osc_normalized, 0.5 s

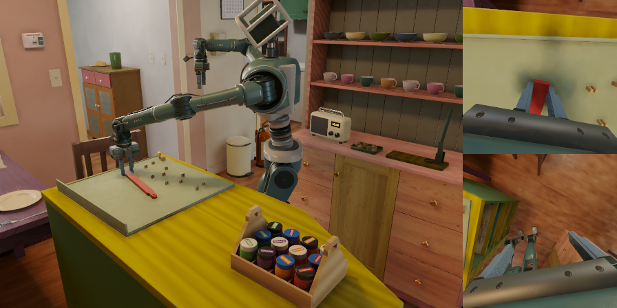R 399 -310 302, 0 0 -100, 0 -100 0, 110. L 622 251 22, 0 0 -100, -74 -67 0, 27. Base. Camera 0 1625 624, 12 -93 -34, -99 -12 -1

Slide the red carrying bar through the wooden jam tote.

[0.000, 0.000, 0.000, 0.000, 0.000, 0.000, -1.00, 0.001, -0.003, 0.180, 0.000, 0.000, 0.000, 0.71, 0.000, 0.000, 0.000]
